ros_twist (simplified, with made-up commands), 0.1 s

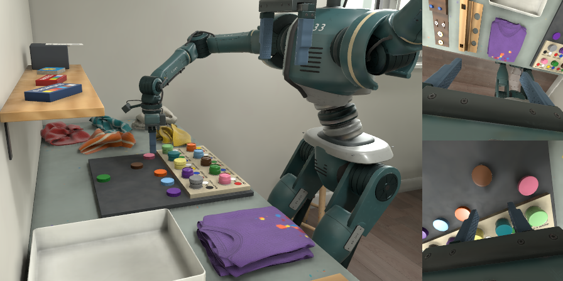R 467 -313 806, -1 0 -100, -21 -98 0, 55. L 367 303 1161, 0 0 -100, 0 -100 0, 110. Base. Camera 739 903 1213, -35 -89 -30, -93 36 2

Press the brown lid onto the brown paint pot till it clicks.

right_twist: {linear: {x: 0.145, y: -0.010, z: -0.067}, angular: {x: 0.00, y: 0.00, z: 0.00}}
right_gripper: {position: 0.055}
left_twist: {linear: {x: 0.000, y: 0.000, z: 0.000}, angular: {x: 0.00, y: 0.00, z: 0.00}}
left_gripper: {position: 0.110}
cmd_vel: {linear: {x: 0.000, y: 0.000}, angular: {z: 0.00}}
